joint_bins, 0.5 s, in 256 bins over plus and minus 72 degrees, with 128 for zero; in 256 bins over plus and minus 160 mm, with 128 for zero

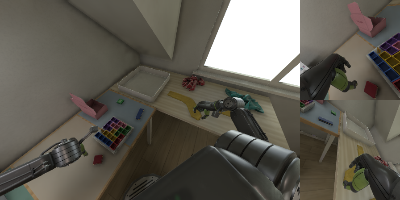R joints -33 38 49 109 68 -72 -30, 282 -523 866, 0 -1 -100, 99 12 0, 29, tips 14 16 124, 15 77 125, 7 43 74, -10 40 66, -22 39 60. L joints 68 45 -96 126 31 -98 113, 407 181 877, 0 0 -100, -87 -49 0, 30, tips 14 -16 124, 15 -78 125, 7 -44 74, -10 -40 66, -21 -39 59. Torso joints 452. Base. Camera 91 -40 1422, 61 -33 -72, -48 -88 0

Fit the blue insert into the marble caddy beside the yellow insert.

done
